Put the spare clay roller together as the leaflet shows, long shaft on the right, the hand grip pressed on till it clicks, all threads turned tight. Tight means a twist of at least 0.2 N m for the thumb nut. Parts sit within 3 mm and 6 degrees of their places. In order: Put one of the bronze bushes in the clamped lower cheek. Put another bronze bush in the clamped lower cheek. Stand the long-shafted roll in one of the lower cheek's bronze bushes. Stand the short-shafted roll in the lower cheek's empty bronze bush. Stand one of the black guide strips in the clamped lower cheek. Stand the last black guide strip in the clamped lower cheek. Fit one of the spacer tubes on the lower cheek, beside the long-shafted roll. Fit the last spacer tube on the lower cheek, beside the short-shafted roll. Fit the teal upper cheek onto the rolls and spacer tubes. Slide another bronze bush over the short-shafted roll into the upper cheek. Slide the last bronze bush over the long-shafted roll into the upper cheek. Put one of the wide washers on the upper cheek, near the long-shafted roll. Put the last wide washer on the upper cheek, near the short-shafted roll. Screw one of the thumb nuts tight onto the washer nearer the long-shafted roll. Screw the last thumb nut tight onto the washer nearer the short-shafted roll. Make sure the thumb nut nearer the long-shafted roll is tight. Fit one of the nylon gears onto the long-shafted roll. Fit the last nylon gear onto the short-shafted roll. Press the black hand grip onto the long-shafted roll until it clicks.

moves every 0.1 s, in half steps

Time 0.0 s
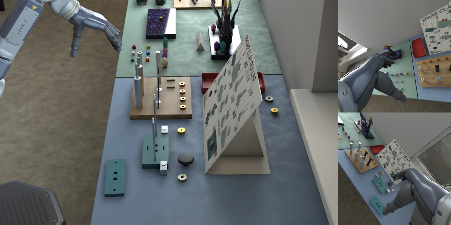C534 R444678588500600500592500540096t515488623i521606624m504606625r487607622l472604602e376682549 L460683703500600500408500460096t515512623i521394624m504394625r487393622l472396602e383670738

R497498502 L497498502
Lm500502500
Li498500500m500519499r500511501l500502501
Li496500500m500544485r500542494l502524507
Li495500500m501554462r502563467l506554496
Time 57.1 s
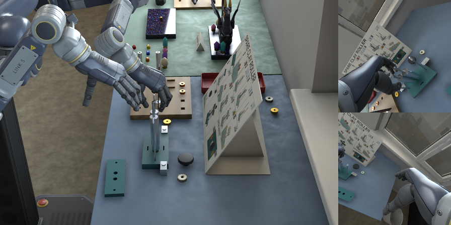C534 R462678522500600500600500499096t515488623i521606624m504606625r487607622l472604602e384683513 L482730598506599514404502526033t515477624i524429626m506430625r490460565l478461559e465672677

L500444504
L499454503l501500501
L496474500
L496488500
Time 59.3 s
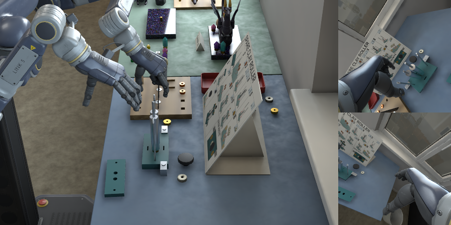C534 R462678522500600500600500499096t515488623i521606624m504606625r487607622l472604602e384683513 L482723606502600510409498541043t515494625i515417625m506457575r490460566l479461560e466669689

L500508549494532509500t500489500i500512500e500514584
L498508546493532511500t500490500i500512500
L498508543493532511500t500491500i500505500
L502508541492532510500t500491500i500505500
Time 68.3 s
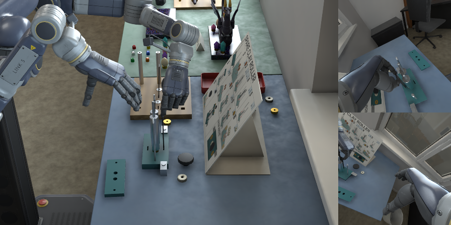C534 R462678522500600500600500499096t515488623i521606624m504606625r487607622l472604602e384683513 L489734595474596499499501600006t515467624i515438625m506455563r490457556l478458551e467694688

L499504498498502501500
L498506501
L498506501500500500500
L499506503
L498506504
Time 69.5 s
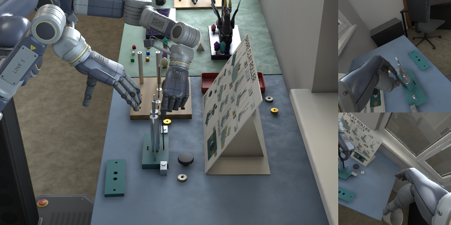C534 R462678522500600500600500499096t515488623i521606624m504606625r487607622l472604602e384683513 L489735594473596498499501600006t515467624i515438625m506455563r490457556l478458551e467695687

L499498503
L499494503
L498492504
L498492504
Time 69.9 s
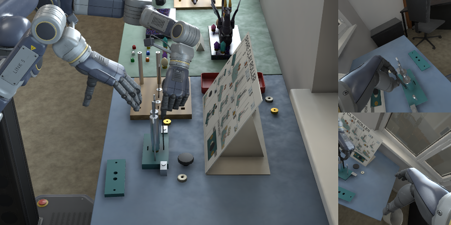C534 R462678522500600500600500499096t515488623i521606624m504606625r487607622l472604602e384683513 L489734594473596499499501600006t515467624i515438625m506455563r490457556l478458551e467694687

hold
hold
hold
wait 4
L496500505
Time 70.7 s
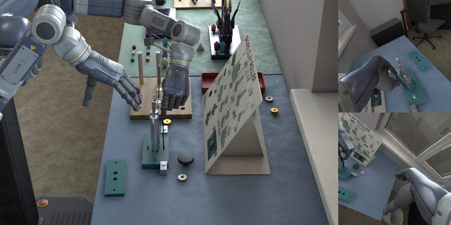C534 R462678522500600500600500499096t515488623i521606624m504606625r487607622l472604602e384683513 L489734594473596499499501600006t515467624i515438625m506455563r490457556l478458551e467694687

L495500508499502498500
hold
hold
hold
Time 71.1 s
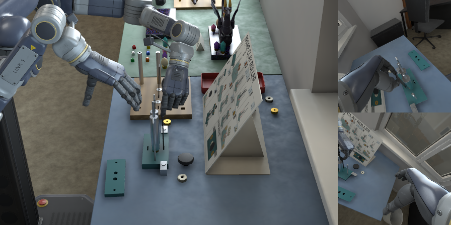C534 R462678522500600500600500499096t515488623i521606624m504606625r487607622l472604602e384683513 L489734595473596499500502600006t515467624i515438625m506455563r490457556l478458551e467694688

hold
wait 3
L498500501
L500504500
L500506500
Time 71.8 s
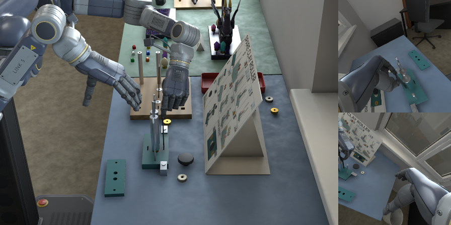C534 R462678522500600500600500499096t515488623i521606624m504606625r487607622l472604602e384683513 L489735595473596499500502600006t515467624i515438625m506455563r490457556l478458551e467695688

L498504501
L497504502
L498504504
L499502503
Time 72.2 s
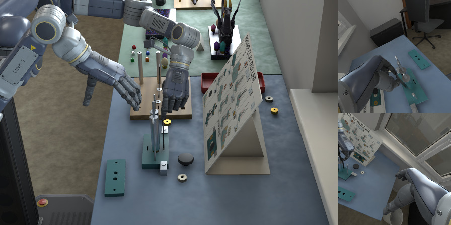C534 R462678522500600500600500499096t515488623i521606624m504606625r487607622l472604602e384683513 L489736595473596499500502600006t515467624i515438625m506455563r490457556l478458551e467695688

hold
L497500502
hold
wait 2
L497502502t501488496i502510497
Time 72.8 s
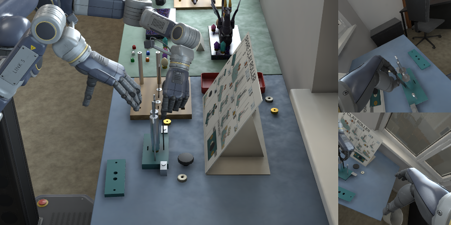C534 R462678522500600500600500499096t515488623i521606624m504606625r487607622l472604602e384683513 L489736595473596499500502600006t515467624i515438625m506455563r490457556l478458551e467696688

L496504505499500498500t501491497i501508498
L496506505t501493498i501506499
L498506504497500499500t500495499i500505499
L498504504t500496499i501505499m500500501r500500501l501501501
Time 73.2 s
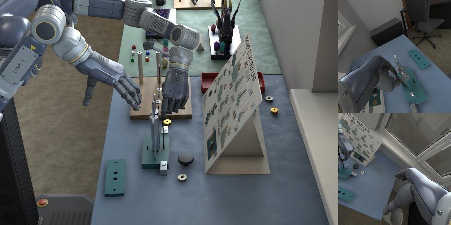C534 R462678522500600500600500499096t515488623i521606624m504606625r487607622l472604602e384683513 L489738595474597498500503600007t515467624i515437625m506455563r490457556l478458551e466697689

Lt500497499i500503499
Lt500499500i500501500r500501500l501500500
Lt500501500i500499500m500500499r500500499l500499499
Lt500502500i500498500
Lt500503500i500497500
Li500497500
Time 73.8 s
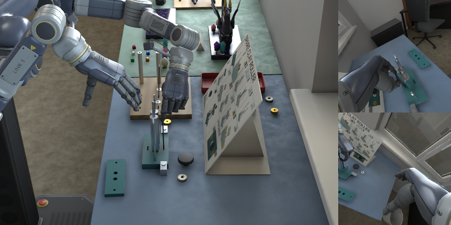C534 R462678522500600500600500499096t515488623i521606624m504606625r487607622l472604602e384683513 L489738595474597497500503600011t515470624i515434625m506455563r490457556l478458551e466697689

Lt500503500m500501504r500502502l500501501
Lt500503500m500502507r500502506l501502505
Lm500502507r500500505l501503504
Lm500502504r500500503l501501505
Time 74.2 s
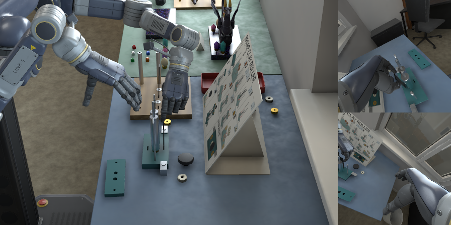C534 R462678522500600500600500499096t515488623i521606624m504606625r487607622l472604602e384683513 L489738595474597497500503600014t515473624i515432625m506457569r490459561l478460555e466697689

Lm500500502r500500502l500500503
Lm500500502r500500502l500500503
Lm500500502r500500502
L499498503m500500502r500500502
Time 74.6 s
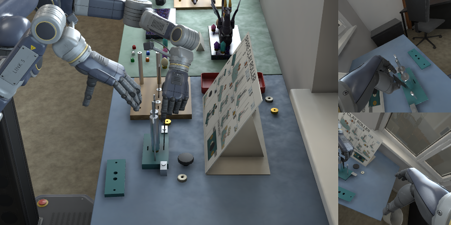C534 R462678522500600500600500499096t515488623i521606624m504606625r487607622l472604602e384683513 L489738595474597497500503600014t515474624i515432625m507458572r490459564l478461559e466697689

L508498502m500499502r500500502l501500501
L515498502
L521498504r500501501
L523498507m500499501r500501501
